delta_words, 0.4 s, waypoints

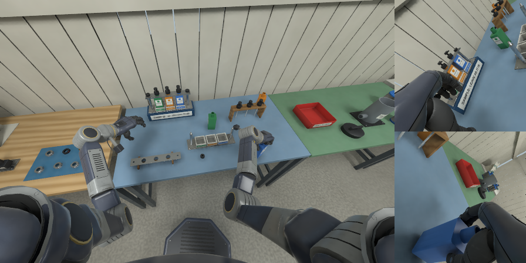R 366 688 424, 31 94 -14, 76 -15 63, 47, tips 15 14 124, 23 76 125, 7 76 125, -11 42 56, -22 42 51. L -302 574 435, 5 94 34, -56 31 -77, 70, tips 15 -5 124, 21 -89 126, 4 -90 125, -12 -90 122, -28 -92 108. Base. Camera 799, 0 80 60, 100 0 0

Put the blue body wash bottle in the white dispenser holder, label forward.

R right 3 down 9 near 2 tipaway 2 ccw 1 tipleft 2 close 15t503534491i498482496m499484495r500500500l501499500 L right 0 open 1t500500500i500500500m500500500r500499500l500500500
